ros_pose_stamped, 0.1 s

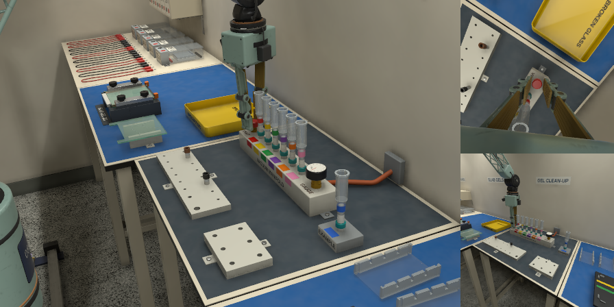R 778 -26 88, 0 1 -100, 91 41 1, 35. Base. Camera 307 -1204 600, 29 85 -44, 93 -35 -7
pose: {position: {x: 0.7782, y: -0.0263, z: 0.0877}, orientation: {x: -0.545, y: -0.839, z: -0.005, w: 0.001}}
gripper: {position: 0.0345}
base: {forward: 0.0000, left: 0.0000, turn_left: 0.000}

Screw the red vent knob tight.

pose: {position: {x: 0.7780, y: -0.0263, z: 0.0877}, orientation: {x: -0.490, y: -0.872, z: -0.005, w: 0.001}}
gripper: {position: 0.0216}
base: {forward: 0.0000, left: -0.0001, turn_left: 0.000}
